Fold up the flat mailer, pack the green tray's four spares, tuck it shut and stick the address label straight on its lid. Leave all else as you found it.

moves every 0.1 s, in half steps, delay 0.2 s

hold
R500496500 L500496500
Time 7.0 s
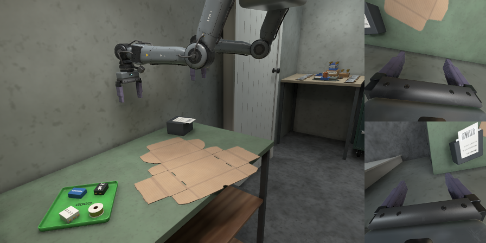C519 R521550600500600500433500426094e602510561 L435557511500600500432500426094e516509471

R500484500e500484500 L500484500e500484500
R500476500e500474500 L500476500e500474500
R498482501e500478500 L498482501e500478500
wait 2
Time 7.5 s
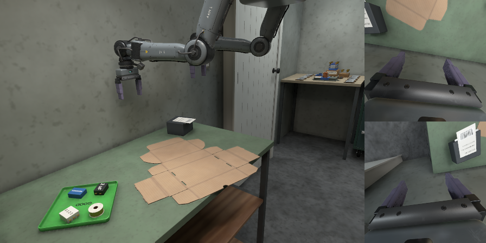C519 R521547600500600500433500426094e602507561 L435553512500600500433500426094e516506471

hold
L500498500
hold
R508506500 L513506503
R529522501 L546518510
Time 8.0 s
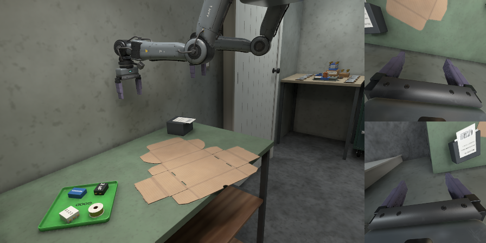C519 R521547600500600500433500426094e602506561 L435553512500600500433500426094e516505471

R549538499 L575530519
R555544498 L582534522
R551542499 L578532521
R551542499 L578532521
R553542498 L582534522
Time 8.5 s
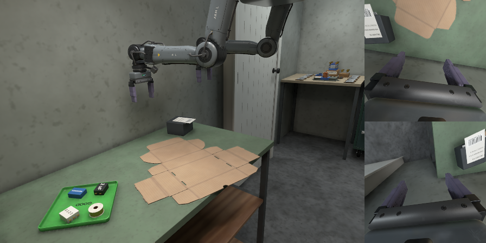C519 R532555600500600500433500426094e610509558 L451559516500600500433500426094e526508468

R553542498 L582532522
R551542499 L580532520
R551542499 L580532520
R549540499 L576532521
R543536499 L571528518
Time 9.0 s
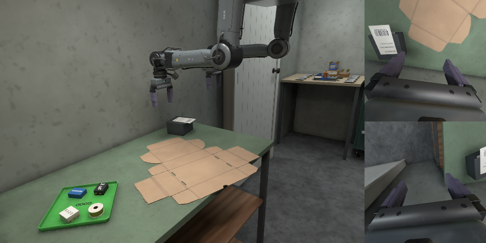C519 R546567599500600500433500426094e622510552 L474568521500600500433500426094e539510461

R533528500 L556522514
R516514500 L527512507
hold
R498498501 L498498501
hold
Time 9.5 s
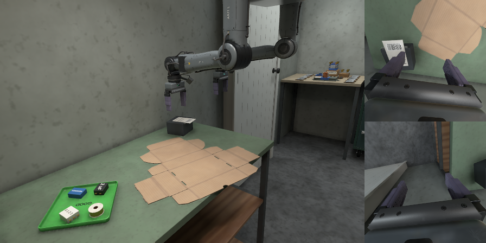C519 R555574599500600500433500426094e629510548 L487574525500600500433500426094e545510456

B499501500
B496506500
B492515500
B487524500
B482532500
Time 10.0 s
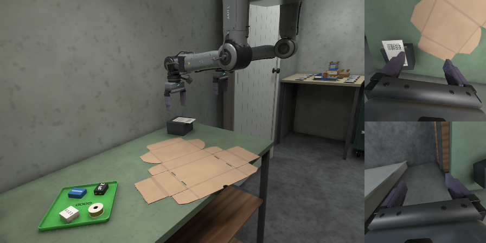C519 R555574597500600500433500426094e629510546 L487574524500600500433500426094e545510455

B477539500
B474545500
B472549500
L499500498 B470553500
B468556500
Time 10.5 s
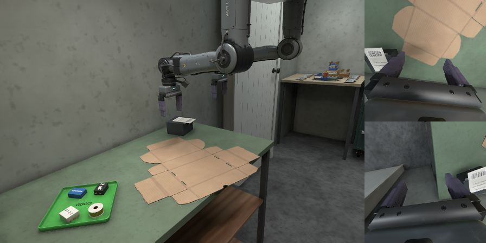C519 R549574574500600500433500426094e624510525 L482574500500600500433500426094e540510434

B467557499
L500500500 B467557499
B468556500
B470553500
B472549500
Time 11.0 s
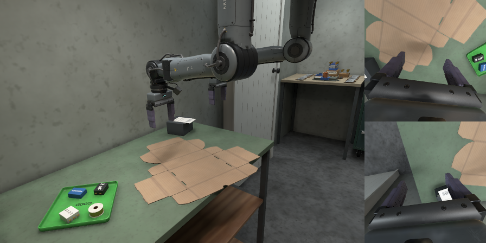C519 R541574538500600500433500426094e616510490 L474574464500600500432500426094e532510399

B475543500
B478537500
B482530500
B487523500
B492515500
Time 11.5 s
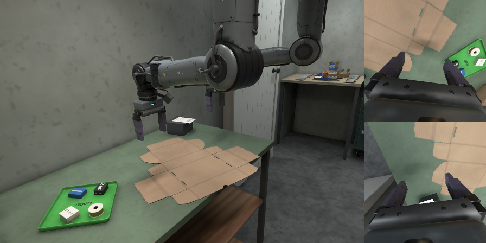C519 R535574510500600500433500426094e610510461 L468574436500600500432500426094e526510369

hold
hold
hold
hold
hold
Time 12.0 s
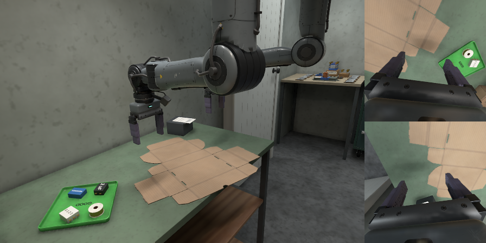C519 R534574505500600500433500426094e608510453 L467574431500600500432500426094e524510362

hold
hold
R509532494500500500460 L514530474500500500460
R515564486500500500460 L526560450500500500460
R522578480500500500460 L535572437500500500460
R517574485 L530566442
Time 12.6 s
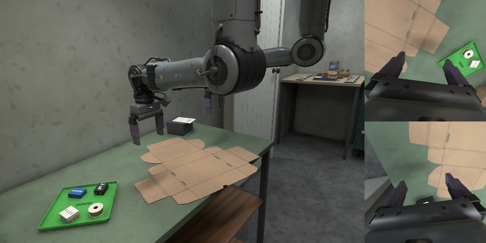C519 R534576504500600500433500426094e608510453 L467576429500600500432500426094e526510360

R517574485 L531566444
R518574483500500500460 L532568442500500500460
R517574485500500500460 L532568442500500500460
R513572488500500500460 L529568445500500500460
R508566492500500500465 L522570457500500500462
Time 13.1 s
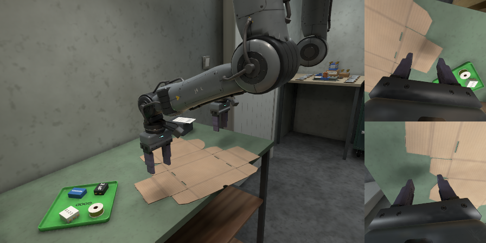C519 R540598499500600500433500426050e610510453 L476596412500600500432500426053e538508355

R503560495 L516572473
R502548499 L505562488
R500536500 L501548496
R500524500 L498530501
R500514500 L500516500
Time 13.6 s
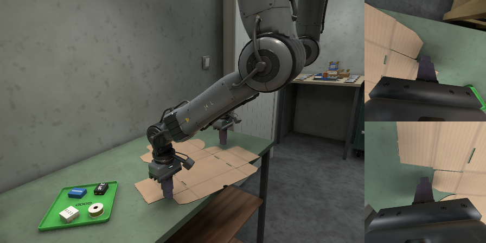C519 R542616497500600500433500426000e605511456 L482615402500600500432500426000e540508356

R500506500
hold
hold
R498500499 L502502501
R493498498 L507500502
R476498504 L525498502
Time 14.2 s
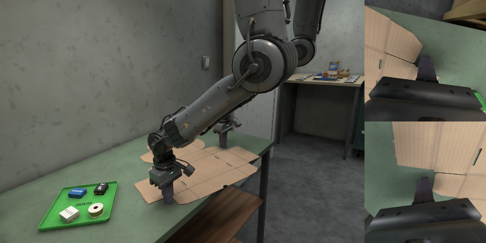C519 R542619497500600500432500426000e603510458 L482619402500600500432500426000e538509357

R461498517 L543498497
R447498526 L550500493
R445498525 L552500494
R450498522 L551498497
R459500515 L541498499
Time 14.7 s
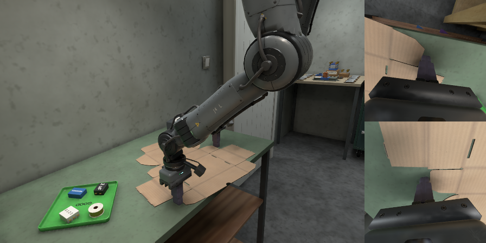C519 R533619501500600500432500426000e596510462 L491619401500600500432500426000e543507354

R477500508 L523500500
R492496502 L506498500
R505480503 L497480497
R508460508 L488458495
R510452506 L469446515
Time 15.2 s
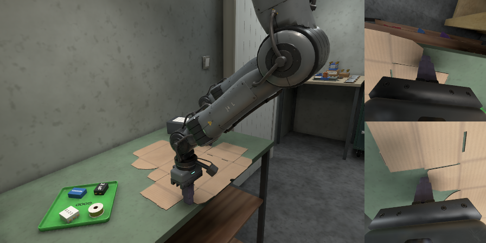C519 R526618505500600500432500426000e586507467 L498618400500600500432500426000e548506352

R505452503 L445442543
R499454504 L433440559
R501454502 L432444557
R503458497 L429458560
R502462499 L426474563
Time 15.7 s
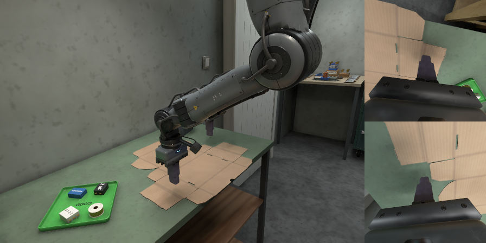C519 R527605506500600500433500426000e595510462 L485602409500600501432500426000e545507352

R502478501 L422494566
R504498501 L426512563
R504514499 L436518556
R504520499 L452516544
R502514499 L473508524
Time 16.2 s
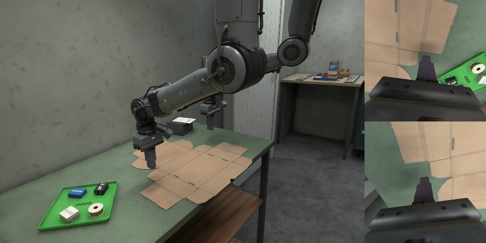C519 R528599506500600500433500426000e599510460 L465600427500600500432500426000e527510367

hold
hold
L502500499
hold
hold
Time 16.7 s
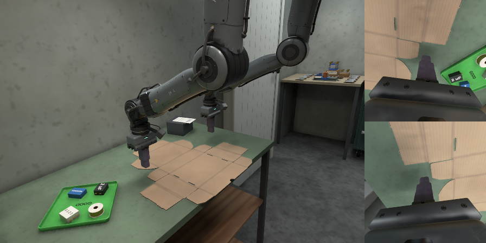C519 R528601506500600500433500426000e598510461 L460601431500600500432500426000e520510374

R501520498 L501522504
R501542496500502500500 L500542506500502500500
R499548496 L500548506
R497548497 L501546504
R497544497 L503544503
R498540499 L502540501
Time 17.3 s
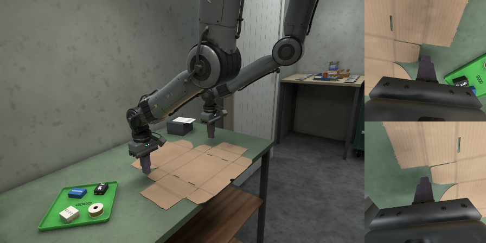C519 R528610505500600500432500427000e595510462 L460610432500600500432500427000e517509377

R498534499 L501532502
R498526499 L501526502
R497514497 L503514503
R495502495 L505504505
R495502491 L508504506
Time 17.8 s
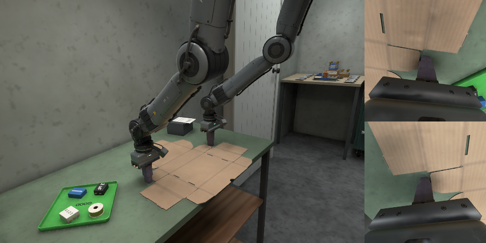C519 R528619504500600500432500427000e588508466 L461619433500600500432500427000e511508383

R493500489 L511502510
R494492491 L511494511
R499484496 L508484508
R496476493 L508476508
R492472492 L508474508
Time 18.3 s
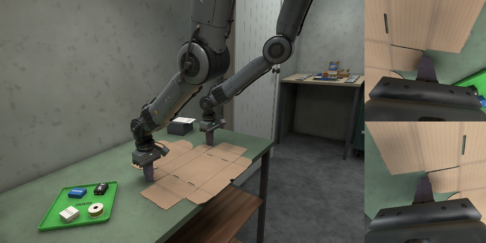C519 R527618503501600500432501427000e587508466 L462618434500600500432500427000e512508383

R489470490 L511472510
R489472490 L511472511
R498490499 L505490503
R506510507 L496510493
R512526513 L489526489
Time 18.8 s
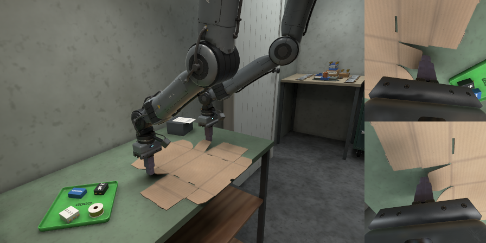C519 R525611502501600500432501427000e592509463 L463611435500600500432500427000e516509380

R512532513 L487532489
R506526507 L493526496
R500518500 L500518500
R497510495 L505508505
R492500492 L508500508
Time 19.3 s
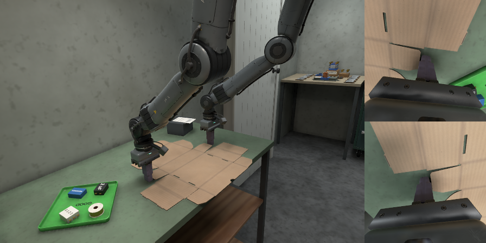C519 R527618504500600500432500427000e589508465 L461618433500600500432500427000e512508382

R492488492 L508488508
R492478492 L508478508
R489472489 L511474511
R486470485 L514472515
R485472481 L519472518
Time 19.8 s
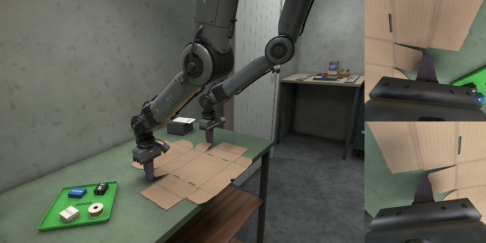C519 R526615503501600500432501427000e589508465 L462615435500600500432500427000e514508382

R480474478 L522474521
R476478473 L528480526
R470484466 L531484531
R465490462 L537490538
R470494465 L533494532
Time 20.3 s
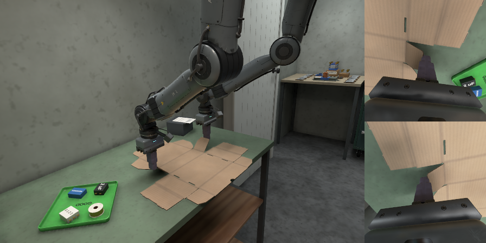C519 R522607499501600500432501427000e592509461 L466607439500600500432499427000e518509380

R483494482 L522496521
R492496494 L508498508
hold
hold
hold
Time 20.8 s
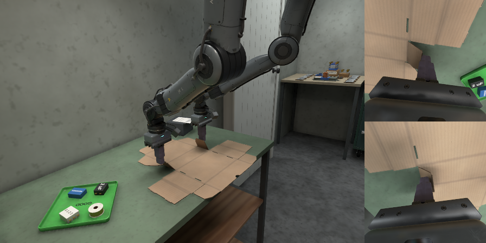C519 R516606492500600500432500427000e589509459 L472606445500600500432500427000e521509382

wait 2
Le492502492
R499500498 L503500503
R485500483 L515500517
R468500467 L532500535e499498513
R463508462 L537508540
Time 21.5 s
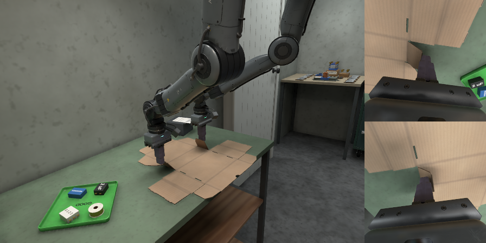C519 R516606492500600500432500427000e589509459 L472606445500600500432500427000e520509381

R470520465 L532522535
R473530470 L529530532
R477536477 L521534523
R483534484 L514534515e479490528
R491528490e472488518 L509530510e474492519
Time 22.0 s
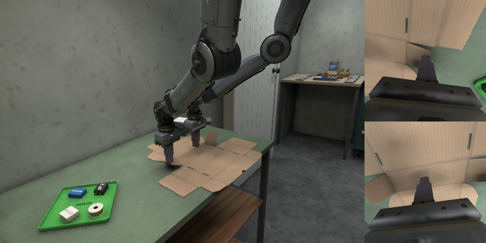C519 R508610483500600500432500427000e580507458 L481610454500600500432500427000e519507388

R497518495e486492518 L503518503e480494511
R502508499e495496512 L502508501e488498503
hold
hold
R500500500
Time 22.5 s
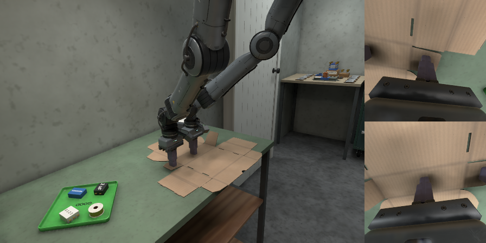C519 R506617480500600500432500427000e572504462 L483617457500600500432500427000e514505393

R501498502 L500498500
R503482505 L495482495
R509462510 L491462490
R513444509 L490444486500514500500
R515434510501500502500 L490434486500530500500
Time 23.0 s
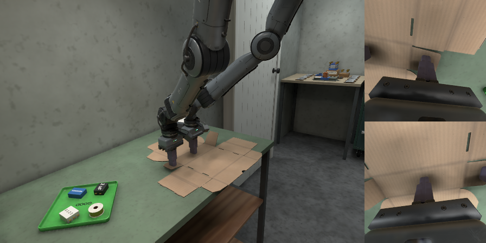C519 R506615481500600500432500427000e575505462 L483615457500600500432500427000e514506391

R522448490505500505500 L503446472500536500500
R533474462511500510540 L522468457500536500500
R536506433514500515540 L531482446498538501500
R527528422517500518540 L532484448498538501500
R512544429517500518540 L531488452500538500500
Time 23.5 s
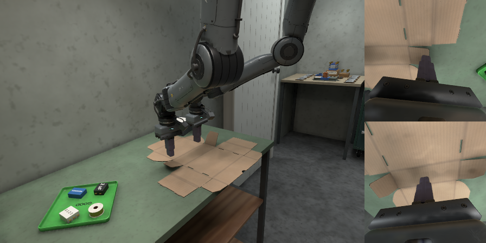C519 R511601479496600504432500427000e594510457 L483601450500600501416500446000e519510374

R501552442515500517540 L537494453500538500500
R497550466511500510540 L540498456500536500500
R499544488507500502540 L543502458499536498500
R498526499502498499540 L543506460499536498500
R500508500499500498533 L546506461500536500500
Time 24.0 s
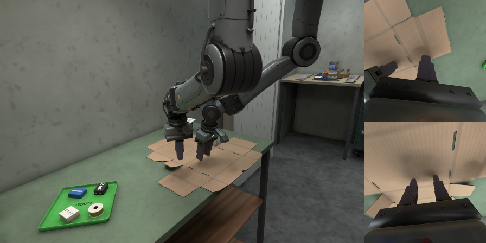C519 R515613462482597518432501427047e599510452 L493598436500600500402500480000e522510357

R500500500 L547506459500536500500
L545506459500536500500
L547508459500538500500
L547508460500536500500
L546506461499536498500
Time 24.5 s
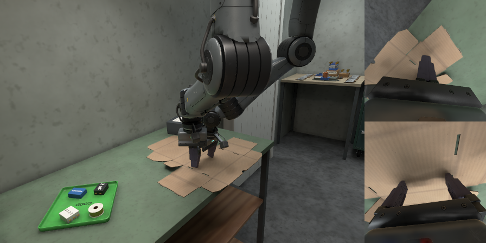C519 R514617462483597519432502427094e596510451 L506600424500600500401500515000e521508343

R500502500 L546508461499536498500
R501508498 L546512463500536500500
R503514497 L547516467500536500500
R505518497502500499500 L549518473500536500500
R509524495503500497500 L547520475500534500500
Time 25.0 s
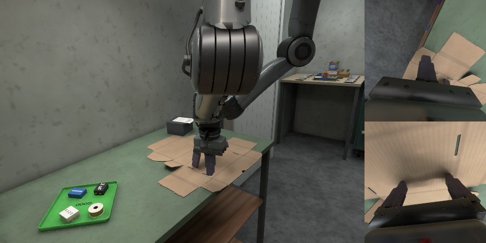C519 R515617462483597519432502427094e596510451 L519602413500600500413500549000e514505334

R511524493 L526514483500522500500
R511524495 L508506492
hold
hold
hold
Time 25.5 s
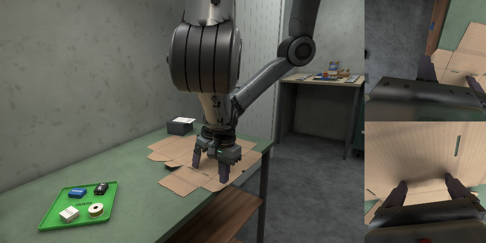C519 R514617462481596518432500427093e596510451 L528606409500600500427500568000e509504334

hold
L501498496
L501496496
hold
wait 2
R511510493 L499500496500500500540
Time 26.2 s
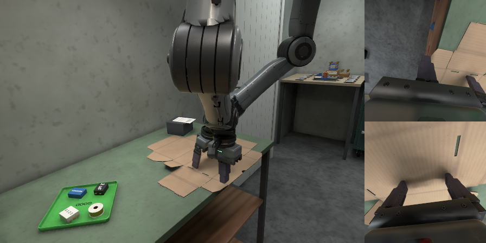C519 R514618462481596518432500427093e596510451 L528606409500600500427500568000e509504333

R512492499503500495460 L496500501500500500540
R522468521499502496460 L479500528500502500540
R528450551495504497460 L458502559500504500540
R541462570493502496500 L450502575500502500540
R553480569492500494500 L454504574500502500540
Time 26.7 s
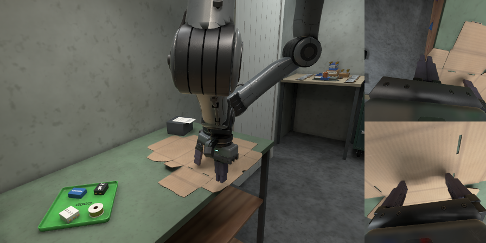C519 R518613464483597517431501428094e601511451 L525606412500600500427500569012e509505335

R562490568492500492460 L467508577500502500540
R560492571491500490460 L475508583500500500540
R560494571491500490460 L480508588500500500532
R560494569492500492460 L481510584
R556496570492500492460 L484518573
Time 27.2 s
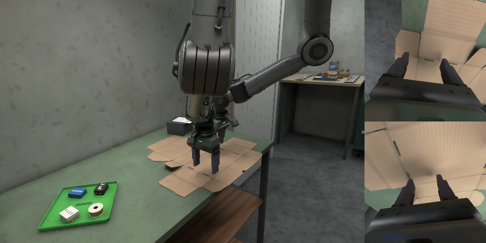C519 R533608484490599509431500428054e614510455 L515608435500600500428500570084e510509354

R549498574492500492465 L488528557
R529498579494502491500 L492536531
R506500577494500491500 L496540509
R473504563495500495500 L498534499
R453504541497500497500 L500524500
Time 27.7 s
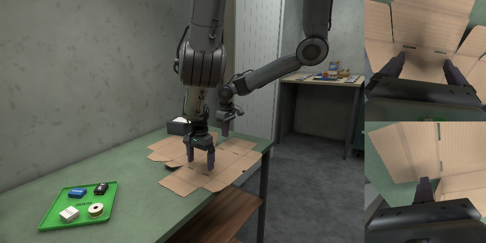C519 R545607505498600502430500428000e614510458 L511615450500600500428500570094e510509375

R455502510 L499512498
R467500484
R473496470
R468492467
R464494464
